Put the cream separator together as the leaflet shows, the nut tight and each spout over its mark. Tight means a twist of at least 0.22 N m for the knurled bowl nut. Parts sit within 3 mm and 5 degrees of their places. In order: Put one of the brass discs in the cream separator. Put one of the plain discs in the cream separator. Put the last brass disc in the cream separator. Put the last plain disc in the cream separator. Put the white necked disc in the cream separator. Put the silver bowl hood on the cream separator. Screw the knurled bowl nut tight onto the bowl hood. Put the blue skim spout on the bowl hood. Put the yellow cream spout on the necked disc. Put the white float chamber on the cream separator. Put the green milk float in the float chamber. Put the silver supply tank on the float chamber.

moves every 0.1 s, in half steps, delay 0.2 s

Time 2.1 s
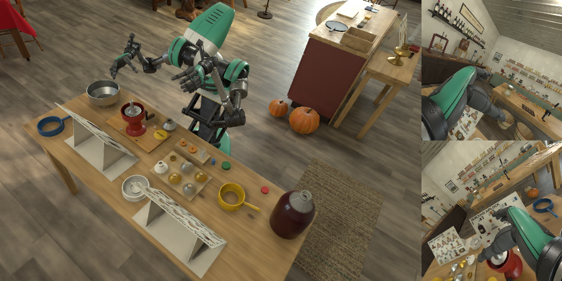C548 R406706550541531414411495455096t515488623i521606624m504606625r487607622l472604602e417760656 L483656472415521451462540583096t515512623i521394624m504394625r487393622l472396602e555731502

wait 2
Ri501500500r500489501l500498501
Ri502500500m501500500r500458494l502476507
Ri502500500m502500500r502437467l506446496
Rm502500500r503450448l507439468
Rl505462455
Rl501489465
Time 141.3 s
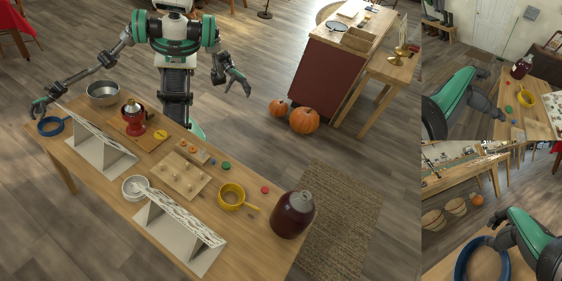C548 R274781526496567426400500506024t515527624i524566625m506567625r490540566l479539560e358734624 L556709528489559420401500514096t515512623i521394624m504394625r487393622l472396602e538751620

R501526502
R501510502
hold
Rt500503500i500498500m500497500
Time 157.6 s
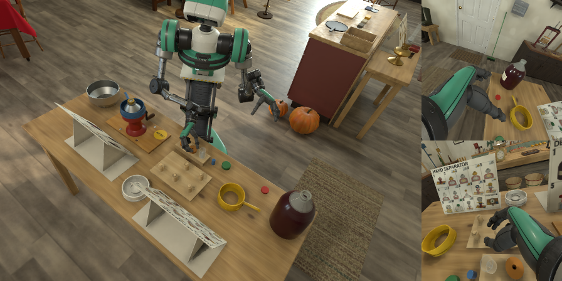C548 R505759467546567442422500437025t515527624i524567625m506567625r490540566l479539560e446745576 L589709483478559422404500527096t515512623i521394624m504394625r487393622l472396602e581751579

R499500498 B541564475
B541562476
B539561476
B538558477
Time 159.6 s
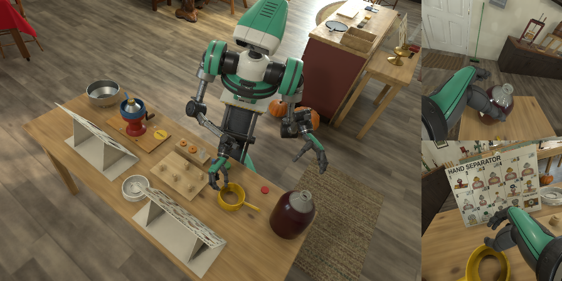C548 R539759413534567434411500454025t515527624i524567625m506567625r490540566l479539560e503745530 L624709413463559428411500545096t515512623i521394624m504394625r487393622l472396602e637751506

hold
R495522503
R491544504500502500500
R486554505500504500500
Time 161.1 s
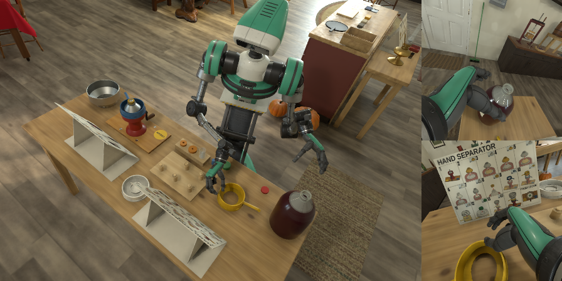C548 R536770414533567433410500456025t515527624i524567625m506567625r490540566l479539560e504747533 L624709413463559428411500545096t515512623i521394624m504394625r487393622l472396602e637751506

R514550488e516498489
R508548494e514500495
R503542500e510500500
R498524501
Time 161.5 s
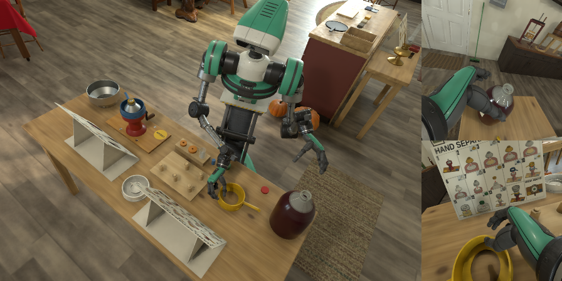C548 R539779411533567434410500456025t515527624i524567625m506567625r490540566l479539560e508747531 L624709413463559428411500545096t515512623i521394624m504394625r487393622l472396602e637751506

R500508500
hold
Rt500503500i500498500m500497500
Rt500505500i500496500m500495500
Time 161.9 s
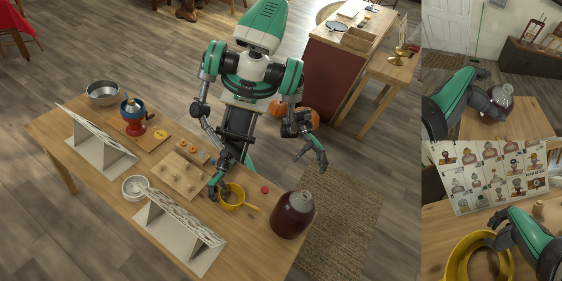C548 R539785411533567434410500456025t515527624i524567625m506567625r490540566l479539560e509747531 L624709413463559428411500545096t515512623i521394624m504394625r487393622l472396602e637751506

Rt500505500i500496500m500495500
Rt500505500i500496500m500495500
Rt500504500i500496500m500495500
Rt500504500i500496500m500495500
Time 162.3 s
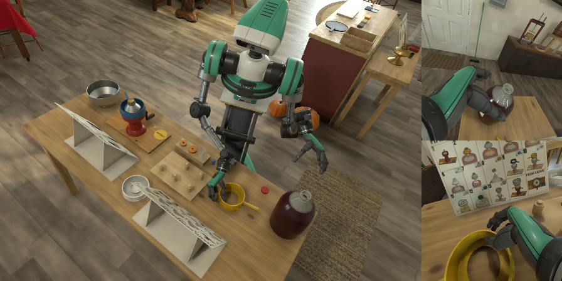C548 R539785411533567434410500456016t515531624i524563625m506562625r490540566l479539560e509747531 L624709413463559428411500545096t515512623i521394624m504394625r487393622l472396602e637751506

Rt500504500i500495500m500495500
Rt500504500i500495500m500495500
Rt500505500i500495500m500495500
Rt500505500i500495500m500495500
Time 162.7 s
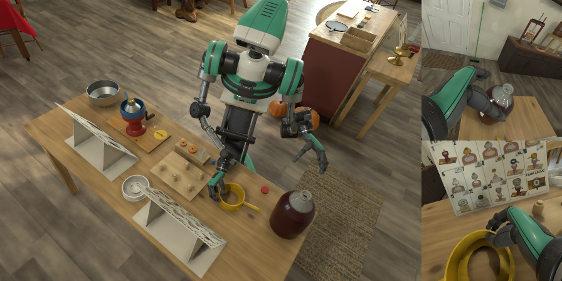C548 R539785411533567434410500456006t515536624i524557625m506556625r490540566l479539560e509747531 L624709413463559428411500545096t515512623i521394624m504394625r487393622l472396602e637751506

Rt500501499i500498500m500499499
Rt501512495i499496498m499494496r500500499l500500499
Rt502524489i497491495m499488493r500500497l500500497
Rt504531484i497487493m499485491l501500497
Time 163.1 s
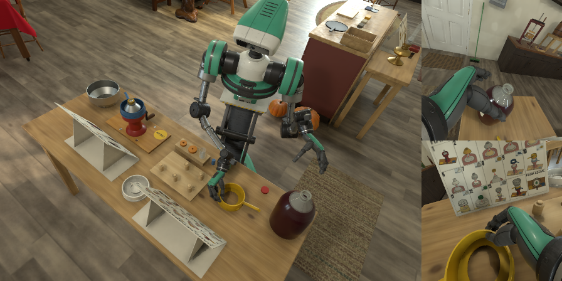C548 R539785411533567434410500456000t515538625i524553625m506553626r490540566l479539560e509747531 L624709413463559428411500545096t515512623i521394624m504394625r487393622l472396602e637751506

Rt504529485r500500497
Rt504529486m499485491r500500497l501501498
Ri496488495l500500498
Rr500500497l500500498
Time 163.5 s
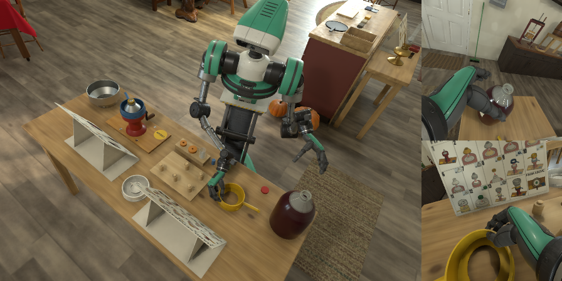C548 R539785411533567434410500456000t515540623i525552624m503552625r490540562l479539557e509747531 L624709413463559428411500545096t515512623i521394624m504394625r487393622l472396602e637751506

Rr500500497l500500498
R500496500
R500478500i497488494r500501498l500501498
R498456501
R497442502
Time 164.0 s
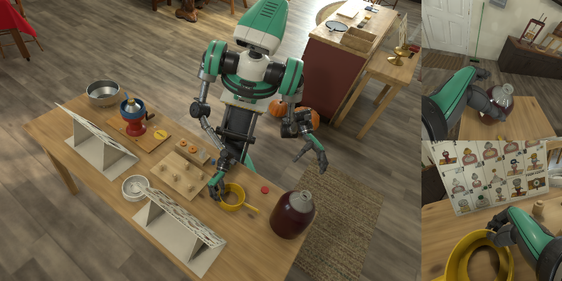C548 R540784411533567434410500456000t515540624i524552625m504552625r490540559l479540553e509747531 L624709413463559428411500545096t515512623i521394624m504394625r487393622l472396602e637751506

R489436508r499501499l500501499
R467438526498498501500e458502520
R442440543e436502538
R424444556500498500500r500501499e423500551
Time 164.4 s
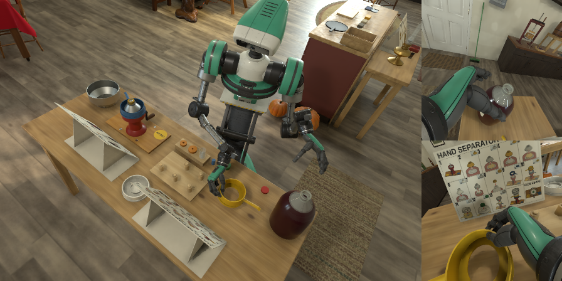C548 R538772413533567434410500456000t514540624i524552624m504552625r490541557l478541552e507747531 L624709413463559428411500545096t515512623i521394624m504394625r487393622l472396602e637751506

R419444562500496500500e422496557
R417444563500496500500e422490559
R419444562500496500500e423482561
R419444562500496500500e424474563
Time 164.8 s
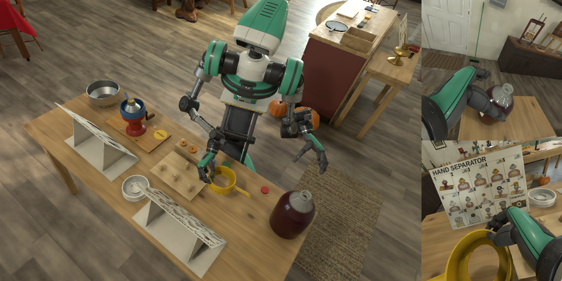C548 R523761424534567434411499454000t514540624i524552624m504552625r490542556l478541551e493747541 L624709413463559428411500545096t515512623i521394624m504394625r487393622l472396602e637751506

R417446563500496500500e425466564
R417446563e425458567
R416444561500496500500
R416444561
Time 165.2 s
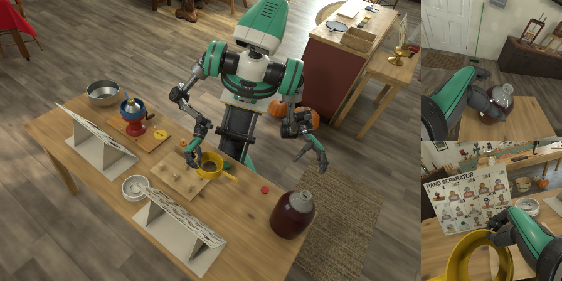C548 R507750437535567435412499452000t514540624i524552624m504552625r490542556l478541551e478742553 L624709413463559428411500545096t515512623i521394624m504394625r487393622l472396602e637751506

R419444562500496500500i496487494r500501499
R419444562500496500500e434408580
R419444562
R425448557500498500500
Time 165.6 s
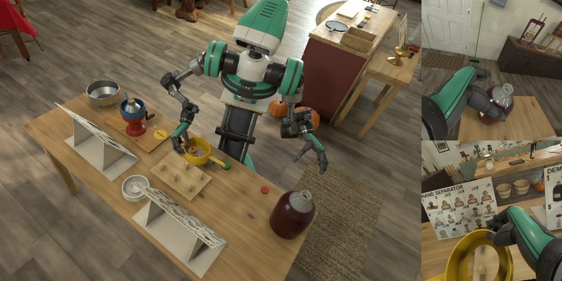C548 R490739450536567436414498450000t514540624i523552624m504552624r490542556l478541551e464730568 L624709413463559428411500545096t515512623i521394624m504394625r487393622l472396602e637751506

R437454549500496500500e478422574
R438454548500496500500e509478569
R427450553500496500500e531522569
R418446560t504529486m501485492e538532564
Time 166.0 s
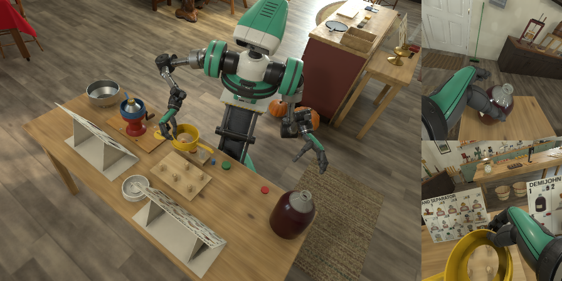C548 R476729461538567436415498448000t514540624i522552625m504552624r490543556l478541551e455710584 L624709413463559428411500545096t515512623i521394624m504394625r487393622l472396602e637751506

R413446564500498500500e537530552
R414446565500498500500e533524543
R414450565500498500500t503529486m498486493e529522531
R412456566500498500500e523518523
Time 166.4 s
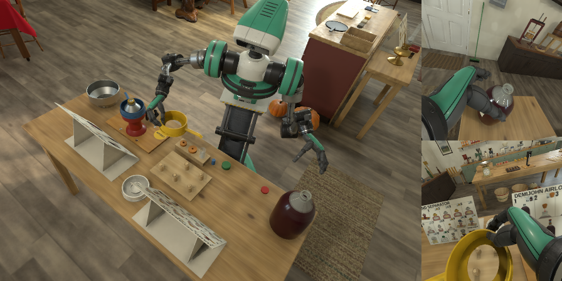C548 R460718473539567437416498446000t515540624i522552624m507552625r490543556l478541551e462715597 L624709413463559428411500545096t515512623i521394624m504394625r487393622l472396602e637751506

R409462566500496500500
R408468567
R407474570500496500500
R407486570t504529485i499489494m496487492
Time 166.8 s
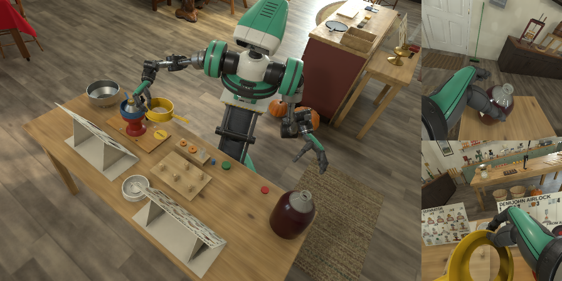C548 R440709489541567438417498444000t514540624i522551624m509552625r490543556l478541551e467719602 L624709413463559428411500545096t515512623i521394624m504394625r487393622l472396602e637751506

R407498570500496500500
R409510569e501500502
R411522567500498500500i497489495m498485491e500498503
R412530566500498500500e496496498
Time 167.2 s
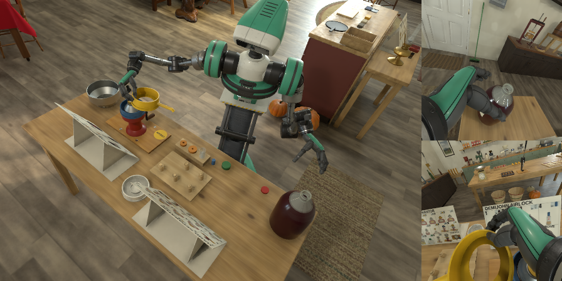C548 R424707501542567439419497441000t514540623i524551624m507553625r490543556l478541551e468721602 L624709413463559428411500545096t515512623i521394624m504394625r487393622l472396602e637751506

R412532566500496500500e491494491
R425538557
R451556539
R477568519501500502500
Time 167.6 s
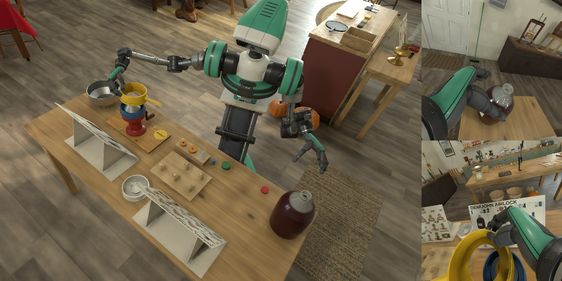C548 R406713515544566439420497439000t514541623i523552624m505553625r490543556l478541551e467720602 L624709413463559428411500545096t515512623i521394624m504394625r487393622l472396602e637751506

R490564507
R498546501
R500524500
hold
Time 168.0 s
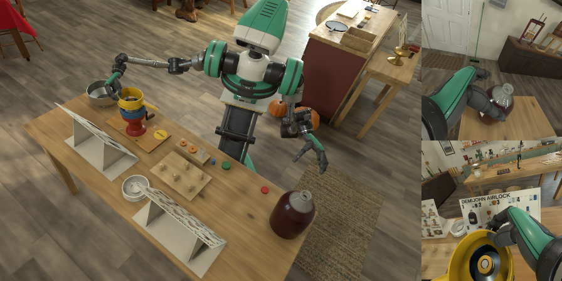C548 R401726519544567440421497439000t514541623i523552624m505553625r490543556l478541551e469723601 L624709413463559428411500545096t515512623i521394624m504394625r487393622l472396602e637751506

hold
hold
hold
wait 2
R499502498504498495500
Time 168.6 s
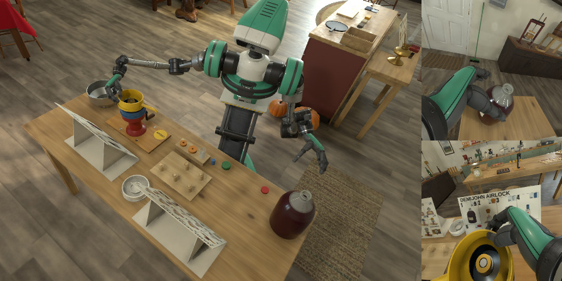C548 R401728519543567440421497439000t514541623i523552624m505553625r490543556l478541551e469724601 L624709413463559428411500545096t515512623i521394624m504394625r487393622l472396602e637751506

R498506497506496491500
R498510497506494491500
R499510496506494491500
R499510496508494490500
R498510497508496490500t506529486m500484491
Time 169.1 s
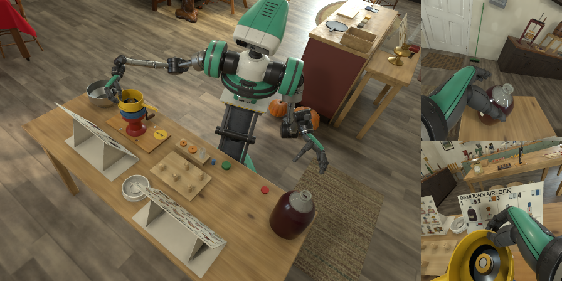C548 R401729518548567443422502437000t514541623i523552624m505553625r490543556l478541551e467722600 L624709413463559428411500545096t515512623i521394624m504394625r487393622l472396602e637751506

R497512495508496490500
R498510494508494490500
R498508494506494491500
R499510498506496491500
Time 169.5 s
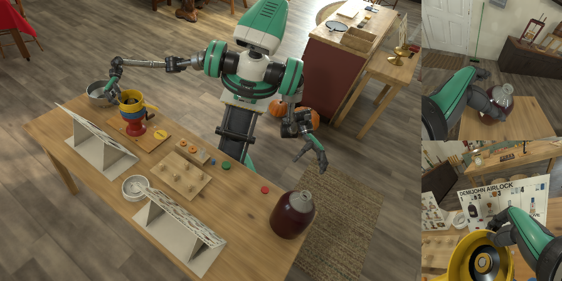C548 R401732518554566448425510435000t514540624i523552624m505553625r490543556l478541551e464719598 L624709413463559428411500545096t515512623i521394624m504394625r487393622l472396602e637751506

R500512500
R500514500
R501512502
R501508502
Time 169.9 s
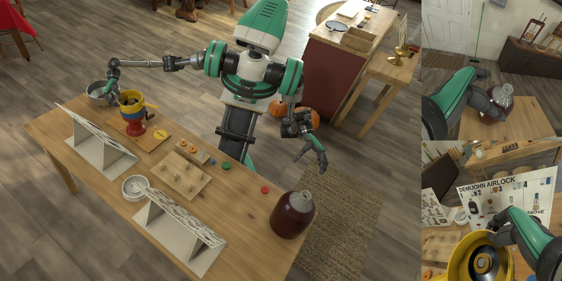C548 R401734517560564452428517433000t514540624i523552624m505553625r490543556l478541551e462717596 L624709413463559428411500545096t515512623i521394624m504394625r487393622l472396602e637751506

R502504503
R504504502
R505500504498500504500
R505500504495500506500
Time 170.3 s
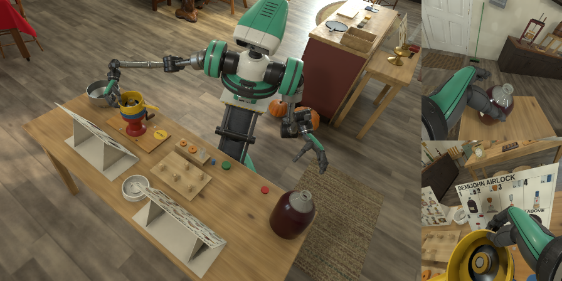C548 R401736518560564452428517433000t514540624i523552624m505553625r490543556l478541551e462717596 L624709413463559428411500545096t515512623i521394624m504394625r487393622l472396602e637751506

R504500502492500510500e512512511
R502500503491500511500
R501502502492500510500
R500504500493500507500
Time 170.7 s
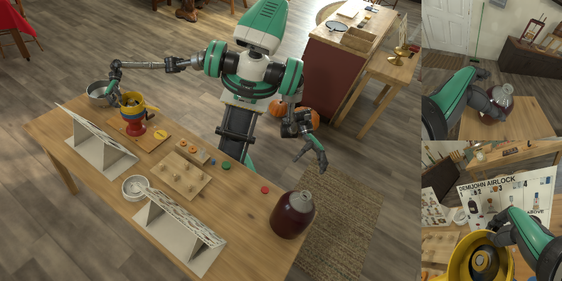C548 R402736518557565450427512433000t514540624i523552624m505553625r490543556l478541551e464719597 L624709413463559428411500545096t515512623i521394624m504394625r487393622l472396602e637751506

hold
hold
R498504497t504527487i497489495m500486492
R498506497t504523490i498491496m501488493
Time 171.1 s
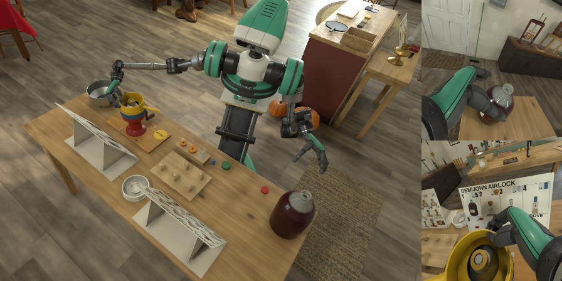C548 R402736518553566447427504432000t515540624i523552624m505552625r490543556l478541551e466722598 L624709413463559428411500545096t515512623i521394624m504394625r487393622l472396602e637751506

Rt503519492i498493497m500490495
R499506498t502517493i498494498m497493497
Rt501516494
Rt501514494i499495498
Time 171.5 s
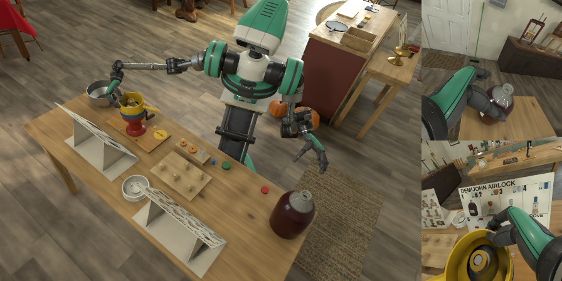C548 R401736518553566446427504432000t516540624i523552624m509552624r490543556l478541551e466722598 L624709413463559428411500545096t515512623i521394624m504394625r487393622l472396602e637751506

Rt501513495
hold
R500504500t501513496i499496499m499493497
R500504503500496500500t501512496
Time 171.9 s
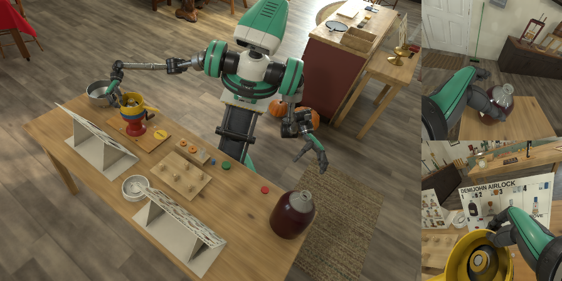C548 R401736518553566446427504432000t516540624i523552625m507553625r490543556l478541551e466722598 L624709413463559428411500545096t515512623i521394624m504394625r487393622l472396602e637751506

R500502503500492500500
hold
hold
hold
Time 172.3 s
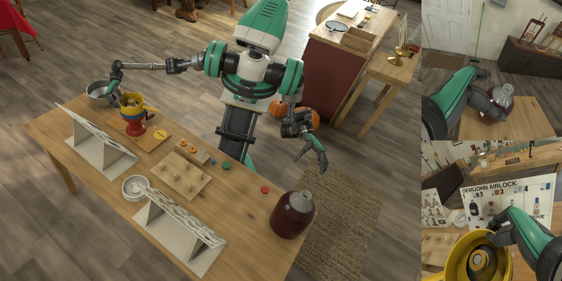C548 R401736518554566448429503430000t516540624i523553625m507553625r490543556l478541551e465721597 L624709413463559428411500545096t515512623i521394624m504394625r487393622l472396602e637751506

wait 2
R498502501502494499500
R498500501502492499500i500496498
R498500501500494500500
hold
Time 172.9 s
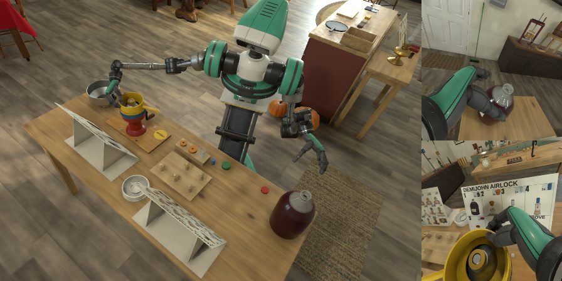C548 R401736518556566450431504428000t516540624i523553625m507553625r490543556l478541551e465721597 L624709413463559428411500545096t515512623i521394624m504394625r487393622l472396602e637751506

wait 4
R500502500t500509497i499497499m499495497
Rt500503499i500499500m500498499
Rt500499500i500501500m500501500
Rt500499500i500501500m500501500
Rt500498500i500502500m500502500
Rt500498500i500503500m500502500
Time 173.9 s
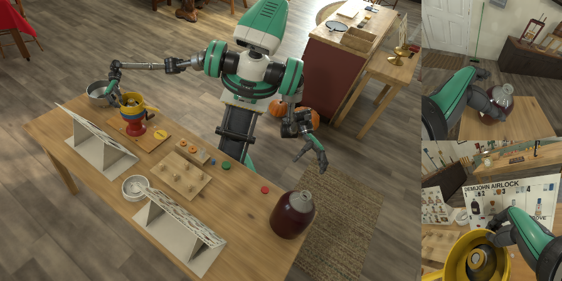C548 R401736518556566450432503427001t516538624i524554625m507554625r490543556l478541551e464720596 L624709413463559428411500545096t515512623i521394624m504394625r487393622l472396602e637751506

Rt500494500i500506500m500507500r500499501l500499501
Rt500494500i500507500m500508500r500499502l500499504
Rm499506500r500498506l500499503
Rm499503500r500499504l501499506
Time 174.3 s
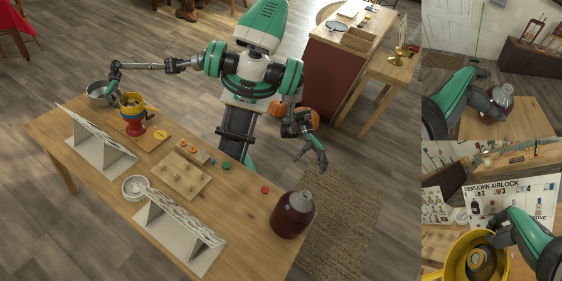C548 R401736518557566450432504427010t516534624i524559625m507559625r490542556l478541552e464720596 L624709413463559428411500545096t515512623i521394624m504394625r487393622l472396602e637751506

R500494500
R500474500r500500502l501499504
R500450500
R499440498500510500500t499499500r500500502
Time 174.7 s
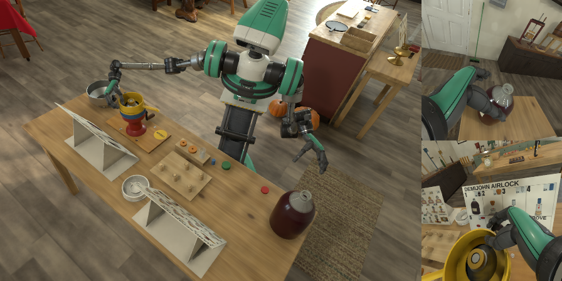C548 R401736518557566450432504427017t516531624i524563625m506563625r490541561l479539558e464720596 L624709413463559428411500545096t515512623i521394624m504394625r487393622l472396602e637751506

R499446498500520500500r500500502
R496460498500530500500r500500502
R495470496500536500500t500497500i500504500m500503500r500500502e523510530
R494476495498540501500t500497500m500504500r500500502
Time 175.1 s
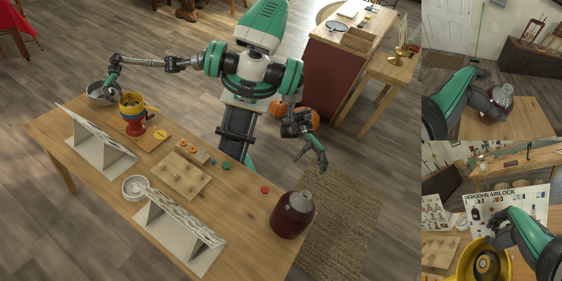C548 R400725518552566445425504434018t515530624i524563625m506563625r490541564l479539559e464718597 L624709413463559428411500545096t515512623i521394624m504394625r487393622l472396602e637751506

R494478495498540501500t500497500m500503500
R494478495498540501500
R495480493501540502500
R495480493500540500500
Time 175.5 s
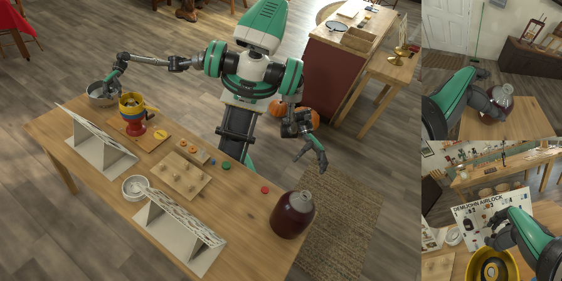C548 R398720517534566433410503457024t515527624i524566625m506567625r490541566l479539559e468721603 L624709413463559428411500545096t515512623i521394624m504394625r487393622l472396602e637751506

R495480493500540500500
R495482493498540501500
R495482493498538501500
R495484493500536500500
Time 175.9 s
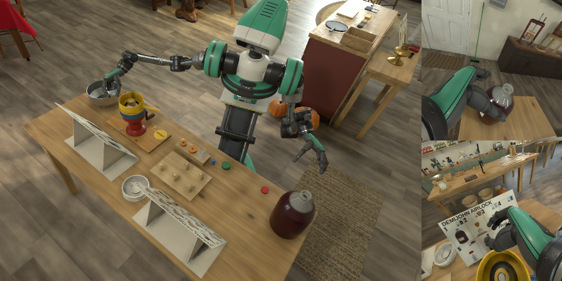C548 R396716515513567427401503484025t515527624i524567625m506567625r490541566l479539559e471722606 L624709413463559428411500545096t515512623i521394624m504394625r487393622l472396602e637751506

R494484492500536500500
R497486492500530500500e490490497
R498488494500522500500e492490499
R499494498500512500500
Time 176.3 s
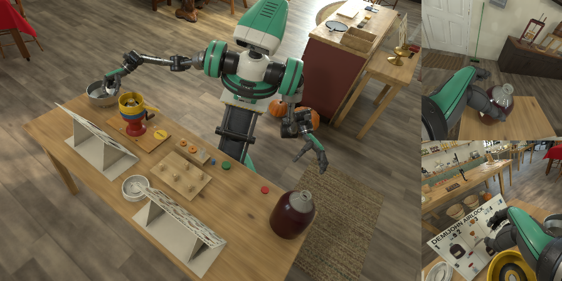C548 R395713514494566425401502510025t515527624i524567625m506567625r490541566l479539559e471721606 L624709413463559428411500545096t515512623i521394624m504394625r487393622l472396602e637751506

hold
R500500500
hold
B500501501
B502503510
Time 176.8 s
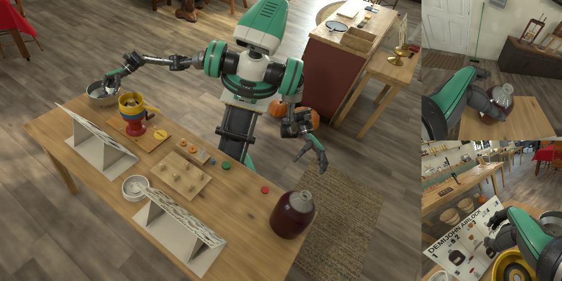C548 R394712513488566426402502518025t515527624i524567625m506567625r490541566l479539559e470720605 L624709413463559428411500545096t515512623i521394624m504394625r487393622l472396602e637751506

B504507525
B506513543
B507517557
B508520567
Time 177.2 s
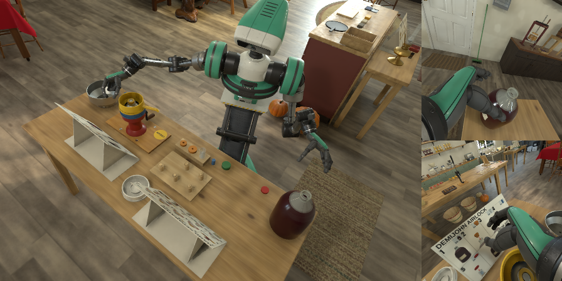C548 R397712504492566425401502513025t515527624i524567625m506567625r490541566l479539559e469720601 L632709415467559426409500541096t515512623i521394624m504394625r487393622l472396602e639751507

B509521569
B508520565
B507516556
B505512542
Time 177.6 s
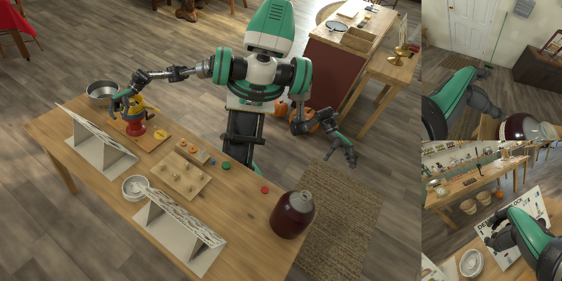C548 R418712466505566425400502495025t515527624i524567625m506567625r490541566l479539559e470720576 L665709421481559421403500523096t515512623i521394624m504394625r487393622l472396602e654751513

B504507524
hold
hold
hold
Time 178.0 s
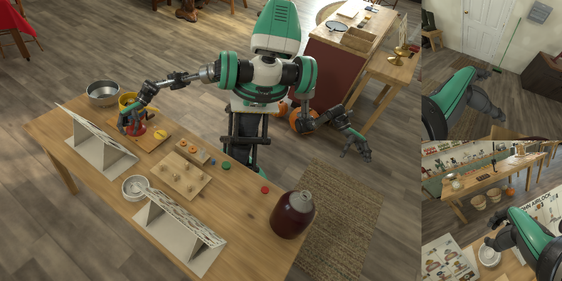C548 R432712447513566426401502485025t515527624i524567625m506567625r490541566l479539559e473720560 L682709428489559420401500514096t515512623i521394624m504394625r487393622l472396602e663751520

hold
hold
hold
hold
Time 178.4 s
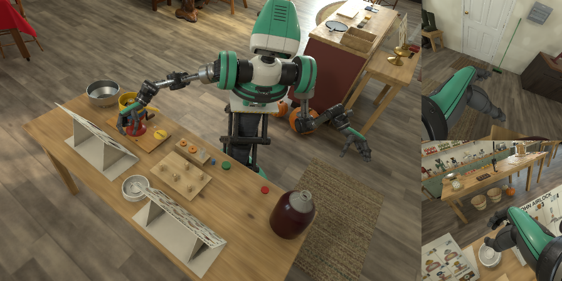C548 R432712447513566426401502484025t515527624i524567625m506567625r490541566l479539559e473720559 L682709428489559420401500513096t515512623i521394624m504394625r487393622l472396602e663751520

hold
R499518498500508500500
R499540496500520500500
R498562494500530500500
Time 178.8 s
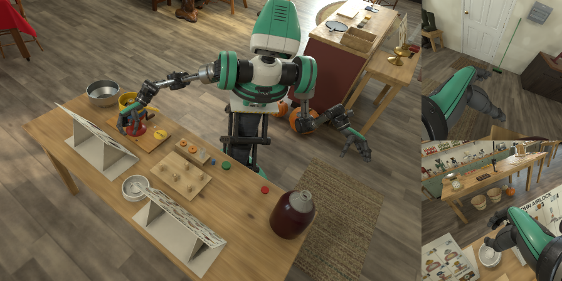C548 R431712447513566426401502485025t515527624i524567625m506567625r490541566l479539559e473720559 L682709428489559420401500513096t515512623i521394624m504394625r487393622l472396602e663751520

R497576492500536500500
R496584491500540500500e506514491
R496584491498540501500
R498584490500540503500
